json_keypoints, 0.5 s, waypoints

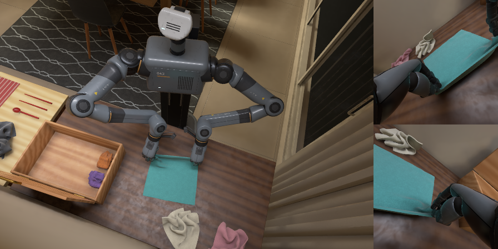R 425 -89 868, -7 3 -100, 91 -41 -8, 0, tips 17 44 121, 24 57 124, 6 56 124, -13 52 121. L 428 128 874, -9 0 -100, -99 11 9, 0, tips 14 -45 123, 24 -49 125, 6 -50 124, -13 -48 121. Base. Camera 836 21 2074, -45 4 -89, -5 100 8
{"right": {"points": [433.1, -92.4, 988.0, 415.6, -85.1, 869.1, 433.8, -93.2, 867.6], "thumb": [16.8, 43.6, 120.7], "index": [24.4, 57.3, 124.3], "middle": [5.6, 55.8, 123.9], "ring": [-13.0, 51.7, 120.8]}, "left": {"points": [438.7, 128.3, 993.8, 418.5, 129.5, 875.1, 438.3, 127.4, 873.4], "thumb": [14.1, -44.5, 122.8], "index": [23.7, -49.5, 124.6], "middle": [5.6, -50.4, 124.0], "ring": [-12.6, -47.6, 121.0]}, "base": [0.0, 0.0, 0.000]}

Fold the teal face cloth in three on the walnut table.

{"right": {"points": [484.6, -104.2, 984.7, 448.0, -87.2, 871.2, 465.7, -95.1, 866.1], "thumb": [21.0, 66.6, 108.7], "index": [22.5, 39.9, 116.4], "middle": [5.6, 47.6, 119.9], "ring": [-13.1, 52.1, 120.8]}, "left": {"points": [505.4, 122.5, 992.3, 464.7, 126.6, 879.1, 483.8, 124.4, 873.9], "thumb": [21.3, -74.6, 106.9], "index": [21.9, -29.5, 115.3], "middle": [5.6, -41.5, 119.1], "ring": [-13.1, -47.5, 121.1]}, "base": [-0.1, 0.0, 0.000]}
